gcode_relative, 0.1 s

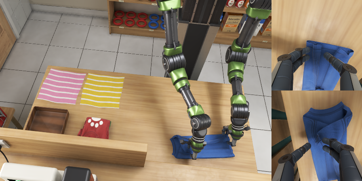R 603 17 55, -4 0 -100, -100 -8 4, 30, tips 0 -24 146, 12 23 147, -12 23 147. L 494 226 43, -10 -3 -99, 96 27 -11, 37, tips 0 27 146, 12 -26 147, -12 -26 147. Base. Camera 1120 -280 1356, -56 -3 -83, -11 99 4

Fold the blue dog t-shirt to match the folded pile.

T1 G91 G1 X-1.9 Y-1.3 Z5.6
T2 G91 G1 X0.0 Y-0.1 Z3.0 A0.0 B0.0 C1.8 S44.4
T2 M100 (thumb) 0.0 1.3 0.0
T2 M100 (index) 0.0 -1.2 0.0
T2 M100 (middle) 0.0 -1.2 0.0
